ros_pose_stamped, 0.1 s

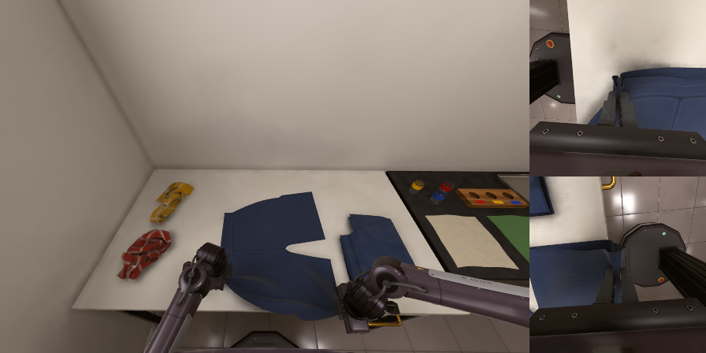R 241 -243 904, 0 0 -100, -100 1 0, 9. L 351 155 865, 0 0 -100, 100 -2 0, 5. Base. Head 0 46. Camera 134 -2 1633, 70 0 -72, 0 -100 0
right_pose: {position: {x: 0.2407, y: -0.2434, z: 0.9038}, orientation: {x: 0.703, y: -0.712, z: -0.001, w: 0.000}}
right_gripper: {position: 0.0088}
left_pose: {position: {x: 0.3510, y: 0.1550, z: 0.8654}, orientation: {x: -0.713, y: -0.702, z: 0.001, w: 0.000}}
left_gripper: {position: 0.0055}
base: {forward: 0.0000, left: 0.0000, turn_left: 0.000}
head: {pan: 0.001, tilt: 0.799}

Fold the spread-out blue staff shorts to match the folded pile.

right_pose: {position: {x: 0.2314, y: -0.2442, z: 0.9072}, orientation: {x: 0.702, y: -0.712, z: -0.002, w: 0.001}}
right_gripper: {position: 0.0049}
left_pose: {position: {x: 0.3407, y: 0.1551, z: 0.8671}, orientation: {x: -0.712, y: -0.702, z: 0.001, w: 0.001}}
left_gripper: {position: 0.0032}
base: {forward: -0.0002, left: 0.0000, turn_left: 0.000}
head: {pan: 0.001, tilt: 0.800}
